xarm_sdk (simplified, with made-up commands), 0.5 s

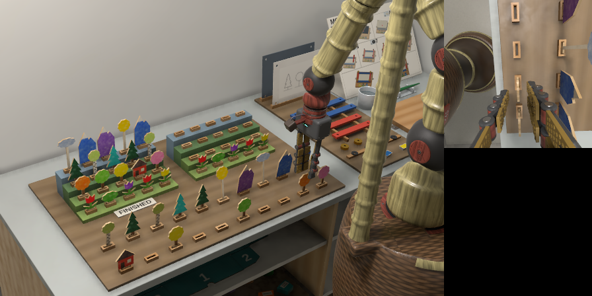R 358 150 100, 0 0 -100, 94 33 0, 30. Base. Camera -1031 849 1155, 80 -26 -55, -28 -96 4
arm.set_servo_cartesian([358.3, 150.3, 100.2, -179.9, -0.3, 109.3])
arm.set_gripper_position(193)
base.move(0.0, 0.0, 0.0)

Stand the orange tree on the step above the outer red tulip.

arm.set_servo_cartesian([358.5, 150.2, 70.0, -179.8, -0.3, 109.3])
